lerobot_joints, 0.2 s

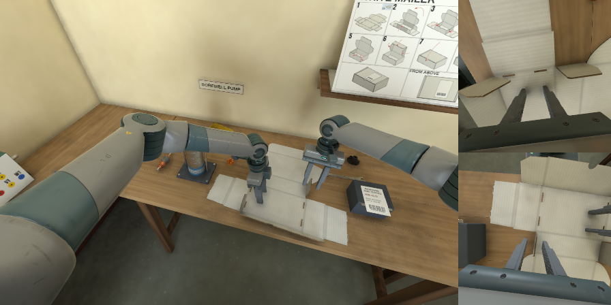R joints 71 32 -87 73 83 -83 54, 663 -240 65, -13 3 -99, 22 98 0, 40. L joints 75 9 -106 74 88 -59 -37, 615 -51 17, -4 -20 -98, 98 -22 0, 46. Torso joints 780. Base. Camera 132 11 728, 70 10 -71, 15 -99 0
{"right_j1.pos": 71.2, "right_j2.pos": 32.5, "right_j3.pos": -86.9, "right_j4.pos": 73.4, "right_j5.pos": 82.8, "right_j6.pos": -83.4, "right_j7.pos": 53.6, "right_grip.pos": 31, "left_j1.pos": 75.4, "left_j2.pos": 9.4, "left_j3.pos": -106.3, "left_j4.pos": 74.1, "left_j5.pos": 88.0, "left_j6.pos": -58.9, "left_j7.pos": -37.3, "left_grip.pos": 36, "t1.pos": 780.4, "forward.pos": 0.0, "left.pos": 0.0, "turn_left.pos": 0.0}

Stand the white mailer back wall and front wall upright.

{"right_j1.pos": 70.4, "right_j2.pos": 27.3, "right_j3.pos": -86.1, "right_j4.pos": 60.0, "right_j5.pos": 88.3, "right_j6.pos": -88.0, "right_j7.pos": 44.8, "right_grip.pos": 31, "left_j1.pos": 74.1, "left_j2.pos": 9.0, "left_j3.pos": -106.6, "left_j4.pos": 72.7, "left_j5.pos": 87.6, "left_j6.pos": -57.9, "left_j7.pos": -38.4, "left_grip.pos": 36, "t1.pos": 779.2, "forward.pos": 0.0, "left.pos": 0.0, "turn_left.pos": 0.0}
